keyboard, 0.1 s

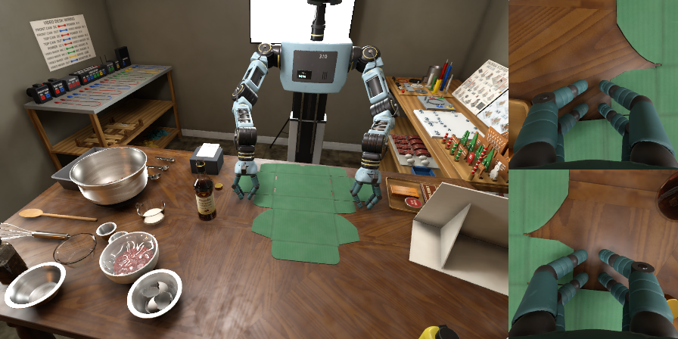R -38 668 810, -3 92 -38, -100 0 7, 14, tips 19 -15 131, 19 15 131, -19 15 131, -19 -15 131. L 392 669 756, -7 93 -37, -98 -1 17, 14, tips 18 15 131, 19 -15 131, -19 -15 131, -19 15 131. Base. Camera 1581, -1 56 83, 100 1 0

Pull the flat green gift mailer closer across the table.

R> a1 f4 w2 L> f1 x1
